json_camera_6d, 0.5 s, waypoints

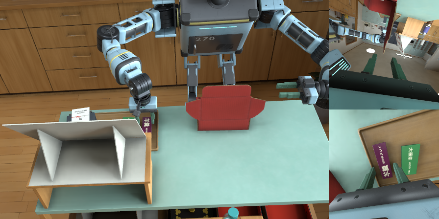R -81 48 1514, 5 69 72, -100 4 4, 51. L 445 -73 1368, -100 2 5, -2 72 -69, 40. Base. Camera 1184, -6 -69 -72
{"right": {"position": [-0.081, 0.048, 1.514], "rotation": [0.004, 0.719, -0.695, -0.999, 0.040, 0.035], "gripper": 0.051}, "left": {"position": [0.445, -0.073, 1.368], "rotation": [0.054, 0.690, 0.722, -0.022, 0.724, -0.690], "gripper": 0.040}, "base": [0.000, 0.000, 0.000]}

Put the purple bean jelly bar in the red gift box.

{"right": {"position": [-0.078, 0.081, 1.548], "rotation": [0.004, 0.717, -0.697, -0.999, 0.041, 0.036], "gripper": 0.051}, "left": {"position": [0.445, -0.074, 1.368], "rotation": [0.053, 0.690, 0.722, -0.023, 0.723, -0.690], "gripper": 0.040}, "base": [0.000, 0.000, 0.000]}
